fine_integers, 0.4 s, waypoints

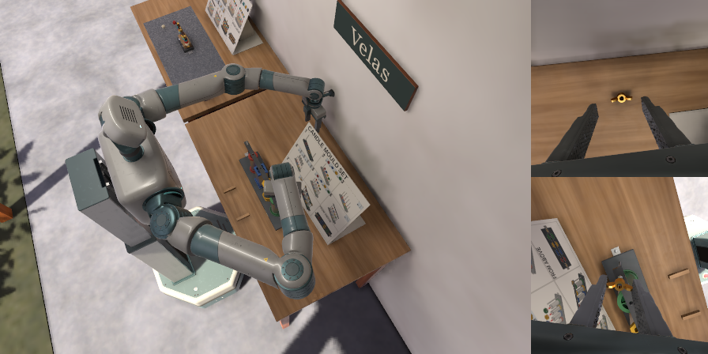R 454 -264 1043, 0 0 -100, -86 51 0, 40. L 787 82 912, 1 1 -100, 4 -100 -1, 70. Base. Camera 227 -739 2335, 15 43 -89, 89 -44 -6
45391,-26395,104295,15624,-27248,33,4016,78654,8200,91207,-31351,-602,-148,7040,0,0,0

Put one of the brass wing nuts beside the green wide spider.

45272,-26271,102513,15638,-27283,-102,88,78667,8195,91175,-31348,-599,-144,7040,4,-3,2
